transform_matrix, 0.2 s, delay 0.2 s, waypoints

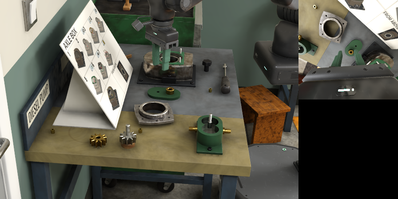R 620 340 985, 0 0 -100, 52 -85 0, 38. Base. Camera 775 1700 1608, -8 -87 -48, -100 8 2
matrix: 0.854 0.521 -0.003 0.620 0.521 -0.854 -0.001 0.340 -0.003 0.000 -1.000 0.985; gripper: 0.038
base: 0.000 0.000 0.000

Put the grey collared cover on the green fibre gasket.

matrix: 0.668 0.744 -0.004 0.644 0.744 -0.668 -0.002 0.424 -0.004 -0.002 -1.000 0.956
base: 0.000 0.000 -0.001
